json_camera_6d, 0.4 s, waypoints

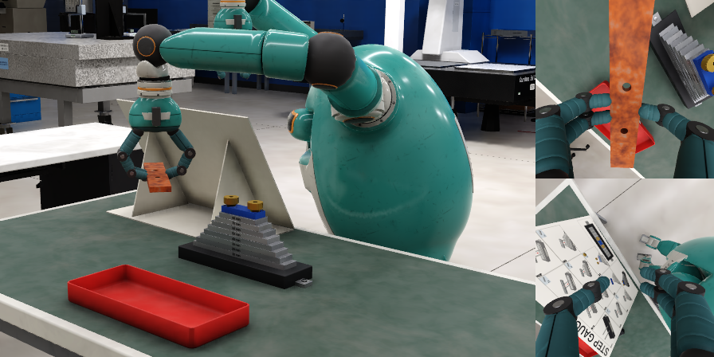R -81 -251 1958, 0 98 21, 94 -7 34, 40, tips 0 -29 145, 12 28 146, -12 28 147. L -197 1 1472, -1 98 21, 98 -3 18, 29, tips 0 24 129, 12 -22 131, -12 -22 131. Base. Camera 499, 1 -98 -21
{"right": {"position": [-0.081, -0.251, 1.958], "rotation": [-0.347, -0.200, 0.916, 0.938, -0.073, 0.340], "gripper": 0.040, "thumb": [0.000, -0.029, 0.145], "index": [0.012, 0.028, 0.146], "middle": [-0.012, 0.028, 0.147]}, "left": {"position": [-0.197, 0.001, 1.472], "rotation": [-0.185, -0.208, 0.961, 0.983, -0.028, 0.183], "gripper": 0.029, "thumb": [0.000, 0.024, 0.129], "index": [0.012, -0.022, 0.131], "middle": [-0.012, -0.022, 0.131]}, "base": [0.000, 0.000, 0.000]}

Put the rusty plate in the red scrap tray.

{"right": {"position": [-0.080, -0.251, 1.957], "rotation": [-0.342, -0.203, 0.918, 0.940, -0.074, 0.334], "gripper": 0.041, "thumb": [0.000, -0.029, 0.145], "index": [0.012, 0.028, 0.146], "middle": [-0.012, 0.028, 0.147]}, "left": {"position": [-0.196, -0.001, 1.471], "rotation": [-0.185, -0.216, 0.959, 0.983, -0.020, 0.185], "gripper": 0.016, "thumb": [0.000, 0.002, 0.113], "index": [0.012, -0.003, 0.121], "middle": [-0.012, -0.002, 0.121]}, "base": [0.001, -0.001, -0.009]}
